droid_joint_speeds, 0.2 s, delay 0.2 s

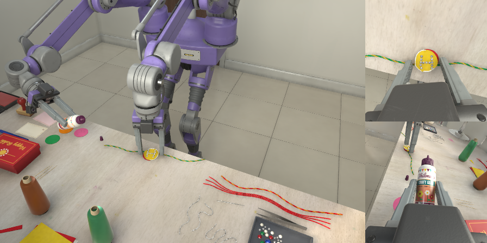R joints 6 73 107 71 83 -110, 710 -31 73, 17 92 -35, 97 -9 23, 34. L joints 4 62 99 1 82 19, 671 224 18, 0 0 -100, 38 -92 0, 52. Torso joints 284. Camera 1184 557 598, -72 -33 -61, -42 91 1

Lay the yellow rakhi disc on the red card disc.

[0.00, 0.00, 0.00, 0.00, 0.00, 0.00, 0.64, -0.04, -0.25, -0.06, 0.00, -0.10, -0.03, 0.39, 0.000]
